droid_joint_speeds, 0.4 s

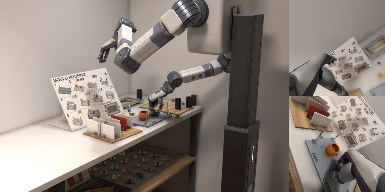R joints 11 32 -54 96 5 -46 28, 442 -121 45, 6 -11 -99, 86 50 0, 5, tips 15 32 124, 16 59 126, 7 45 63, -10 43 56, -22 42 51. L joints 48 11 -45 92 15 -92 45, 624 37 341, 0 0 -100, -100 0 0, 96, tips 15 12 123, 21 -106 124, 4 -106 125, -13 -107 122, -28 -104 102. Torso joints 915. Base. Camera -697 1599 666, 56 -79 -25, -82 -58 0

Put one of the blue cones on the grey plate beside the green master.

[0.00, -0.01, -0.01, -0.02, 0.00, 0.00, 0.00, 1.00, 0.000, 0.000, 0.000, 0.000, 0.000, 0.000, 0.000, 0.000, 0.000, 0.000, 0.000, 0.000, 0.000, 0.000, 0.000, 0.00, 0.00, 0.00, 0.00, 0.00, 0.00, 0.00, 0.00, 0.000, 0.000, 0.000, 0.000, 0.000, 0.000, 0.000, 0.000, 0.000, 0.000, 0.000, 0.000, 0.000, 0.000, 0.000, 0.000, 0.000, 0.000, 0.000]
